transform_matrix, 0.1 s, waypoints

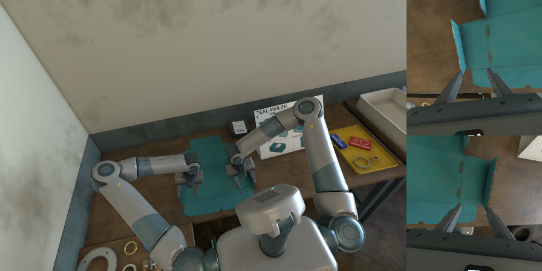R 469 -69 83, 1 -23 -97, -2 -97 23, 71. L 475 244 83, 2 23 -97, -2 -97 -23, 71. Base. Camera -151 153 1101, 71 -5 -71, -17 -98 -11
right matrix: 1.000 -0.023 0.010 0.469 -0.020 -0.972 -0.233 -0.069 0.015 0.233 -0.972 0.083; gripper: 0.071
left matrix: 1.000 -0.021 0.021 0.475 -0.025 -0.972 0.232 0.244 0.016 -0.232 -0.972 0.083; gripper: 0.071
base: 0.000 0.000 0.000

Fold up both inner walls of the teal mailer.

right matrix: 1.000 -0.020 -0.004 0.470 -0.020 -0.998 -0.056 -0.050 -0.003 0.056 -0.998 0.067; gripper: 0.070
left matrix: 1.000 -0.021 0.001 0.475 -0.021 -0.998 0.055 0.225 0.000 -0.055 -0.998 0.067; gripper: 0.070
